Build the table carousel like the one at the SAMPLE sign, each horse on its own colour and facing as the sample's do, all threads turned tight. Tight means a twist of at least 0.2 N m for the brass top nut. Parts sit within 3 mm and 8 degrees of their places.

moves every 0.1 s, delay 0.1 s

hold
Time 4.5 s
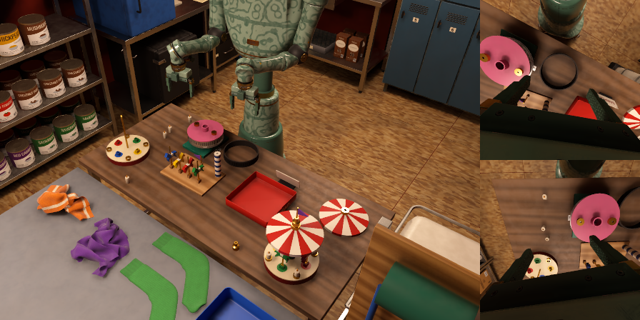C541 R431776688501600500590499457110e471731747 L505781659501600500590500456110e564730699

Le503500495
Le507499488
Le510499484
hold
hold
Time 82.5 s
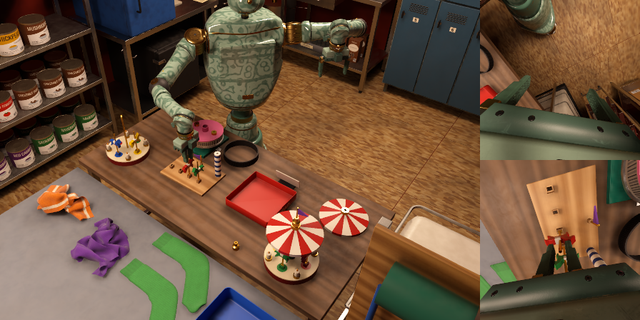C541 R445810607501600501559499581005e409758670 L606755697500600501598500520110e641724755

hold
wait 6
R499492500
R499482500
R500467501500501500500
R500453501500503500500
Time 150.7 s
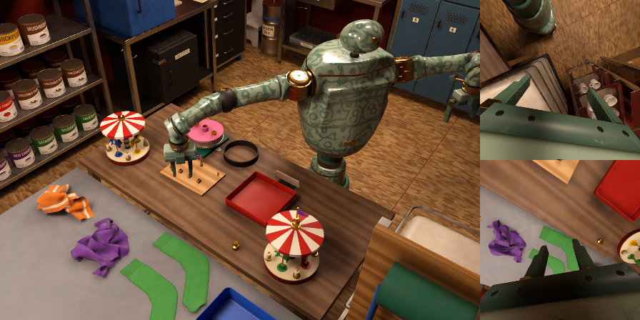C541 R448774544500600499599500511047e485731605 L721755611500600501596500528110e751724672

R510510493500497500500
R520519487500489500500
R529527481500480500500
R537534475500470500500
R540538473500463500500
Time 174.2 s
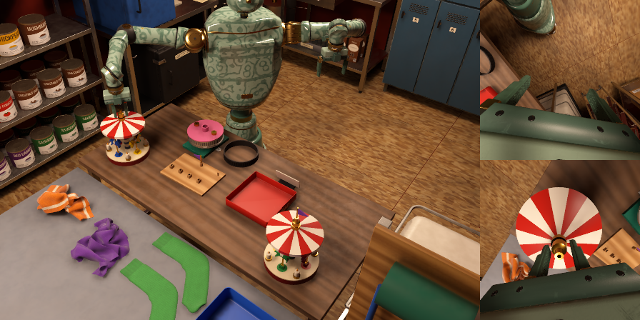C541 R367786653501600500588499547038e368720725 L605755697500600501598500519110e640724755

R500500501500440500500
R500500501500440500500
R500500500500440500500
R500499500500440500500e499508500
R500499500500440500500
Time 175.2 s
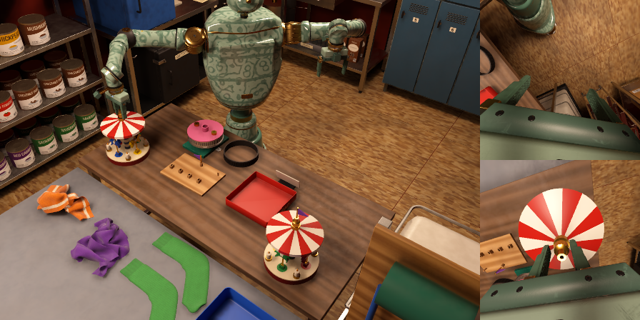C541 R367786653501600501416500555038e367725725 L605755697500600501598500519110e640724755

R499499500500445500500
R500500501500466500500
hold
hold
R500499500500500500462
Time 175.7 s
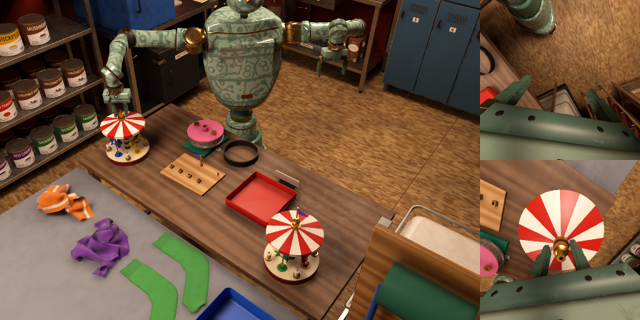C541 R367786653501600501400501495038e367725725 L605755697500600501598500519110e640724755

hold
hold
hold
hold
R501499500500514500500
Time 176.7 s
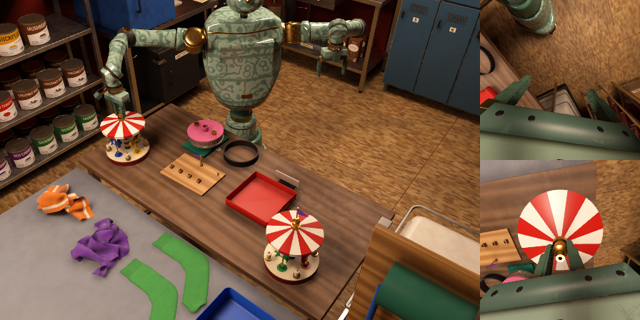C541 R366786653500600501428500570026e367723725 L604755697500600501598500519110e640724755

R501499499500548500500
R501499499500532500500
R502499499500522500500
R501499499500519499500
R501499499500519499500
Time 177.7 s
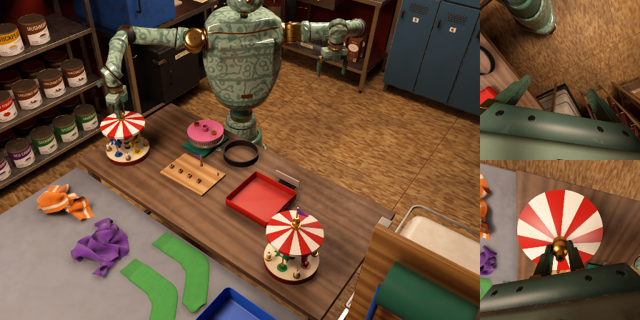C541 R366786653500600501536499593026e368720725 L605755697500600501598500519110e640724755

R501498498499523500500
R501498499499520500500
R501498499499519500500
R501498499500519500500
R501498499499528500500
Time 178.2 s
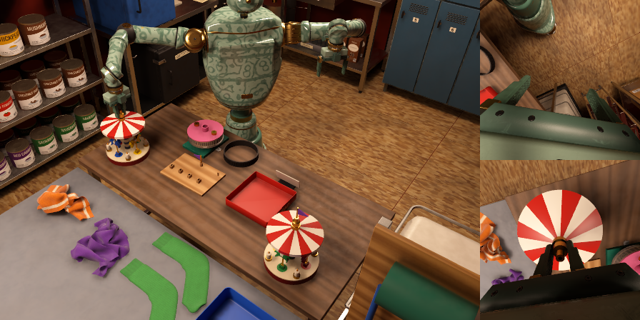C541 R366786654500600501565499576026e368719725 L605755697500600501598500519110e640724755

R501498499499543500500
R500498499499553500500
R500498498499555500500
R500498499499546500500
R500498499499532500500
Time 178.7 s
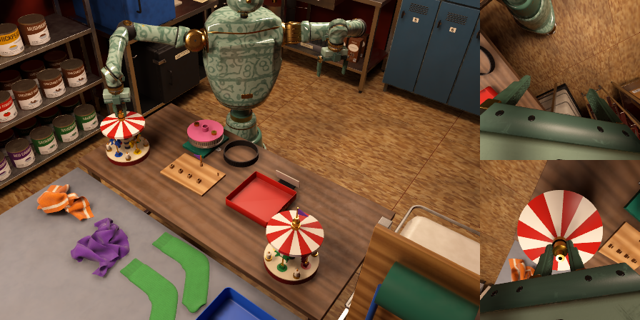C541 R366786654500600501600500500026e369714724 L605755697500600501598500519110e640724755

R499498499500523500500
R499498499500520500500
R499498499499519500500
R500498500499519500500
R500498500499528500500
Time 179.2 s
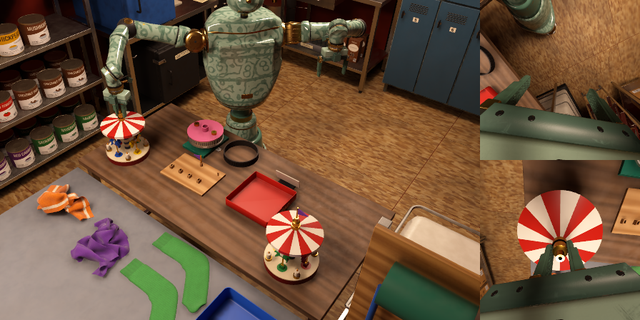C541 R366786654501600501594500466026e370712724 L605755697500600501598500519110e640724755

R500498499500542500500
R500498499500552500500
R499498499499555500500
R499498500499555500500
R499498500500556500500
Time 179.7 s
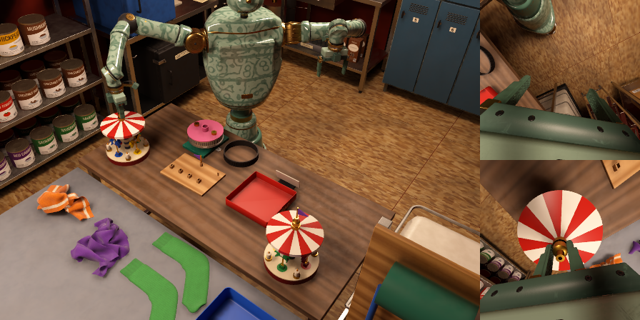C541 R367786654501600501539500408026e372705721 L605755697500600501598500519110e640724755

R500498500500546500500
R500498500500532500500
R500498500500522500500
R500498500500519500500
R500498500500518500500
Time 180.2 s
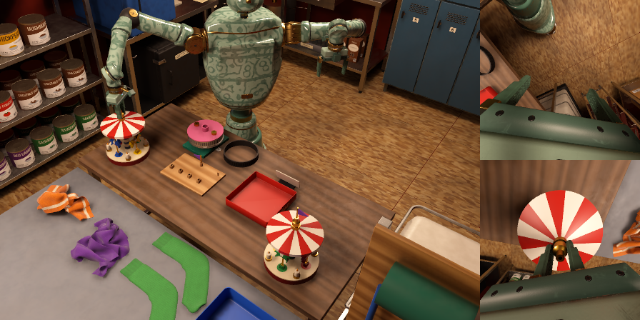C541 R366786654501600501471501404026e377697717 L605755697500600501598500519110e640724755

R500498501500518500500
R500498501500513500500
R500498501500506500500
hold
hold
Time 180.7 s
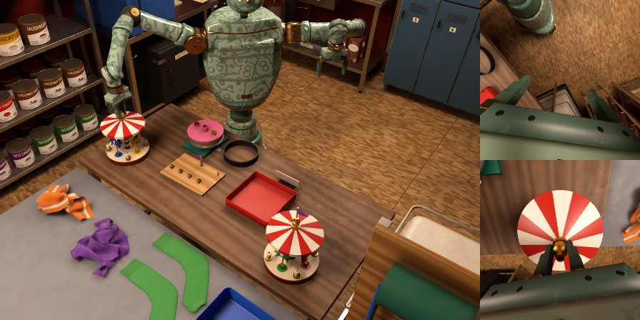C541 R366786654501600501454501411026e379695716 L605755697500600501598500519110e640724755

R500498501500500500512
hold
R500498501
hold
R500500500500494500500
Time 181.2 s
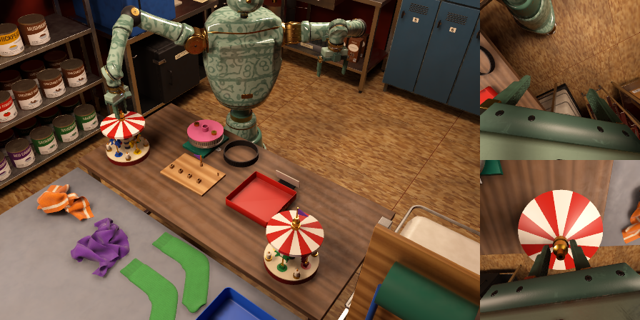C541 R366786654501600501454501411038e379695716 L605755697500600501598500519110e640724755

R500500500500473500500
R500499500500452500500
R500499500500442501500
R500499501500441501500
R500500501501440500500
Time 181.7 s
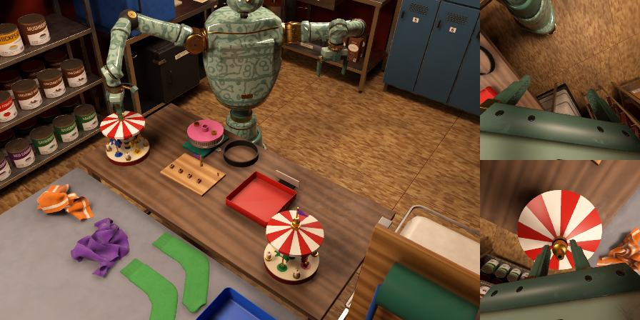C541 R367785654500600501531500405038e374703721 L605755697500600501598500519110e640724755

R499500500501440500500
R499499500500440500500
R500499500500440500500
R500499501501440501500
R500499501501441501500
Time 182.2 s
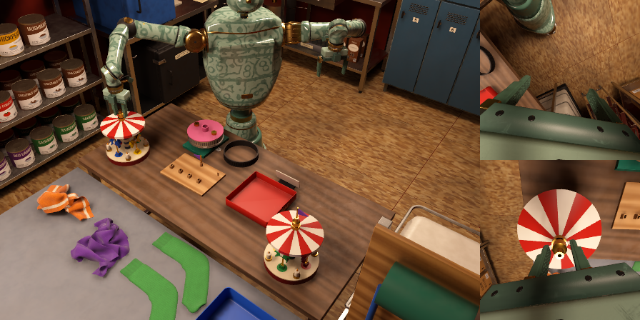C541 R366785653501600501596500474038e370711723 L605755697500600501598500519110e640724755

R500499500500440500500
R500499500500440500500
R500500501501440500500
R500500501501440500500
R500500500500440500500
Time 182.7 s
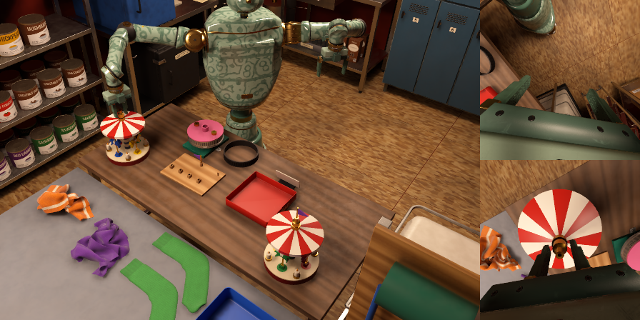C541 R366785653500600501568499573038e368717725 L605755697500600501598500519110e640724755

R500499500500440500500
R500499500500440500500
R500500500500441500500
R500500500500441500500
R500500501500440500500
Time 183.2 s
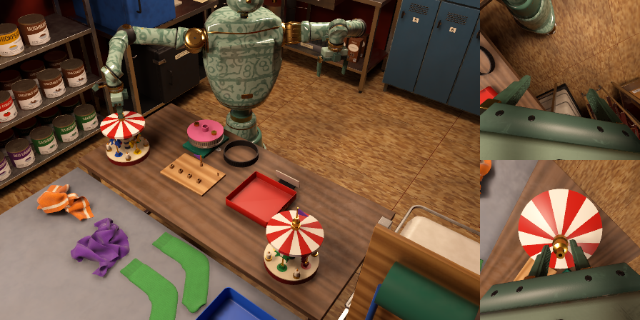C541 R367785653500600501467499594038e368720725 L605755697500600501598500519110e640724755

R500499501500439500500
R500499500500440501500
R500500500500440501500
R500500500500446500500
R500500501501467500500
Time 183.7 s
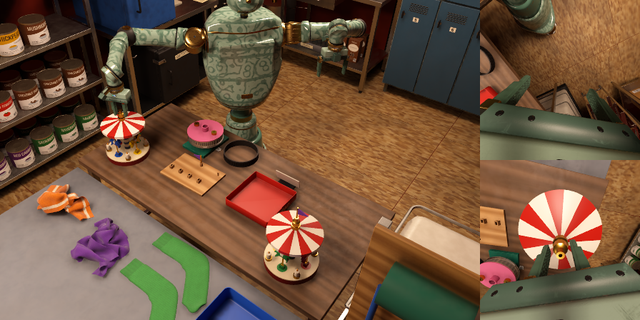C541 R367785653500600500400500505038e367723726 L605755697500600501598500519110e640724755

R500499501500488500500
R500499500500498500500
hold
R500500500
R500500500500500500462
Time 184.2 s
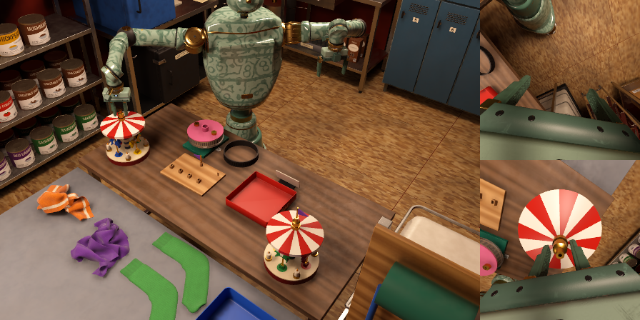C541 R367784653500600501400500494038e367723725 L605755697500600501598500519110e640724755

hold
hold
hold
R500500500500506500500
R500500500500525500500
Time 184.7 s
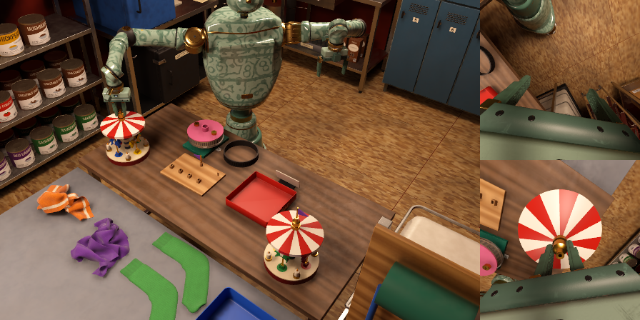C541 R367785653500600501400500495025e367723725 L605755697500600501598500519110e640724755

R500499500499544500500
R500499500499553500500
R500499500499552500500
R500499500500539500500
R501499500500526500500
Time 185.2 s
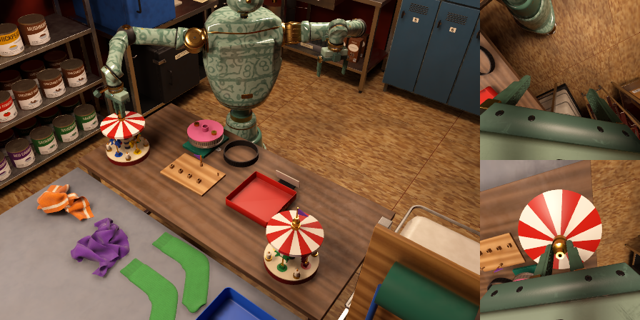C541 R366785653499600501426499567025e368721725 L605755697500600501598500519110e640724755

R501499500500520500500
R501499500500518500500
R501499500499518500500
R501499500499521500500
R501499500500534500500
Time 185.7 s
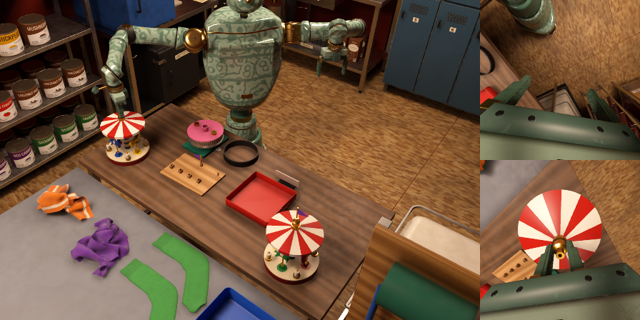C541 R366785653499600501459499591025e368719725 L605755697500600501598500519110e640724755

R501499500500548499500
R501499499499555499500
R501499499499555500500
R501499499499555500500
R500499499499556500500
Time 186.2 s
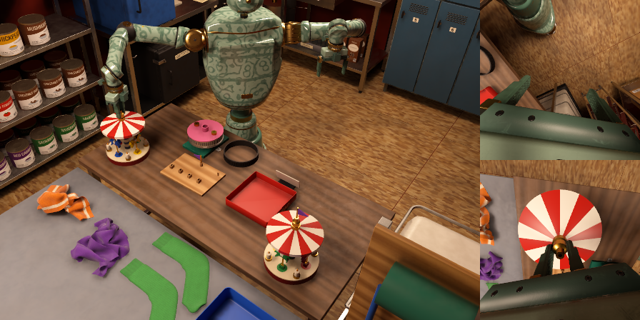C541 R366785653500600501540499592025e369717724 L605755697500600501598500519110e640724755

R500499499499556500500
R500499499499556500500
R501499499499556500500
R501498499499555500500
R501498499499555500500
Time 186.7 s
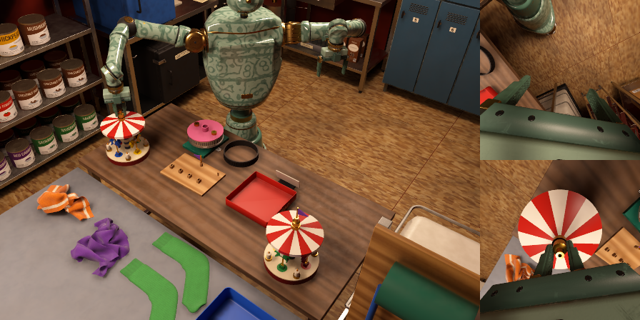C541 R366785654500600501600500504025e371708722 L605755697500600501598500519110e640724755

R501498499499556500500
R501498499499555500500
R501498499499555500500
R501498499499555500500
R501498499499556500500
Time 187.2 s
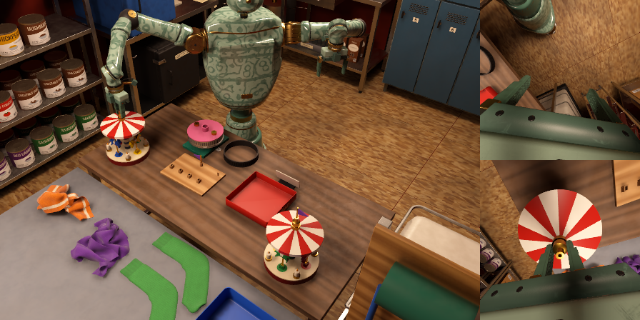C541 R366785654500600501557501418025e377698718 L605755697500600501598500519110e640724755

R501498499499555500500
R501498499499555500500
R501498499499555500500
R501498499499550500500
R501498499499531500500
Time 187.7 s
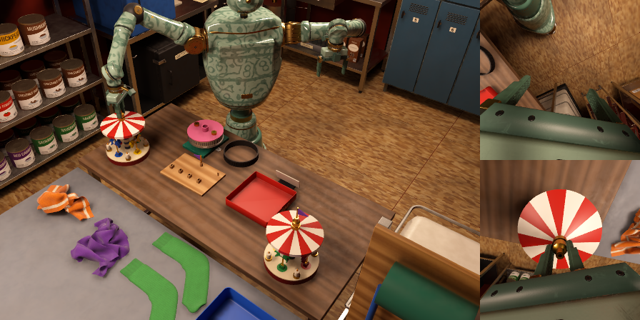C541 R366785654500600501463501407025e385689711 L605755697500600501598500519110e640724755

R501498499499512500500
hold
hold
R501498499500499500512
hold
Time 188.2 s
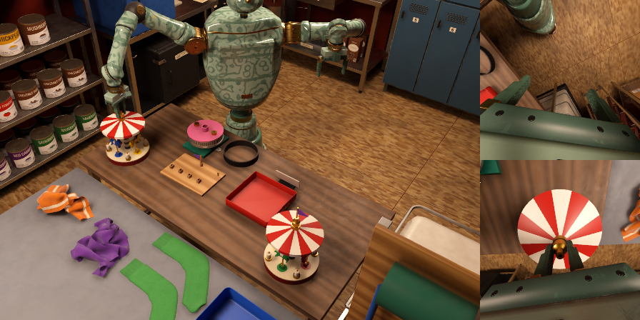C541 R366785654500600501453501412025e386688710 L604755697500600501598500519110e640724755

hold
hold
R499500502499494500500
R499500502500473500500e479518519
R499500501500452500500
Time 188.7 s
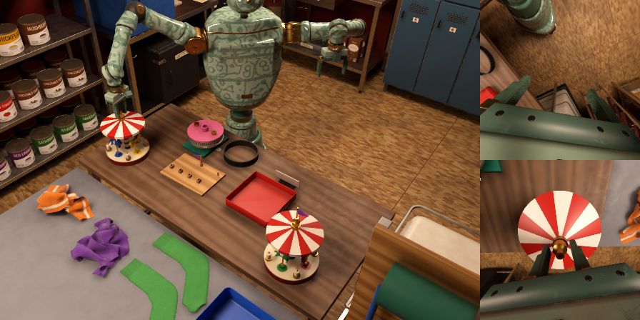C541 R366785654499600501460500408037e386688710 L605755697500600501598500519110e640724755

R499501500500442500500
R500501500500441500500
R501500499500440500500
R500500500500441500500
R499500501500440501500
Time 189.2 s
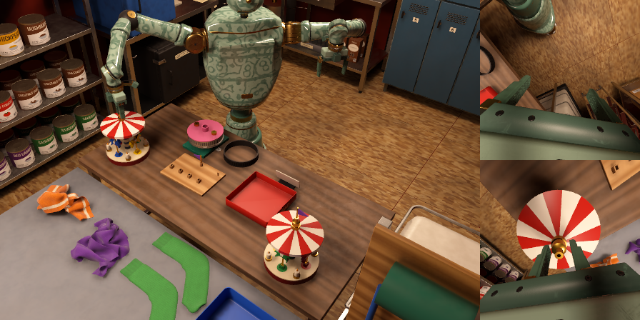C541 R367785653501600500560499420037e374701720 L605755697500600501598500519110e640724755

R499500501500440501500
R500501500500440501500
R501501500501441500500
R501500500501440501500
R500500501500440501500
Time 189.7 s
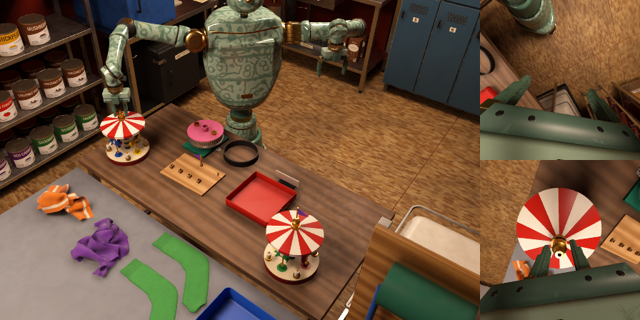C541 R367785653501600500596499527037e369713724 L605755697500600501598500519110e640724755

R500500501500440500500
R500500501500441500500
R500500500500440501500
R500500500500440501500
R500500500500440500500
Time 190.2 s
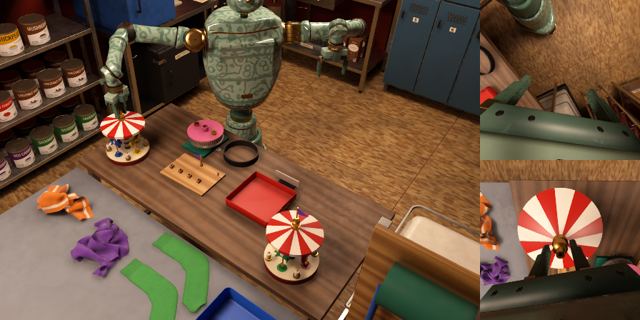C541 R367785653501600501530499595037e368717725 L605755697500600501598500519110e640724755

R500499500500440500500
R500499500500440501500
R500500501500440501500
R500500501500440500500
R500499500500440500500
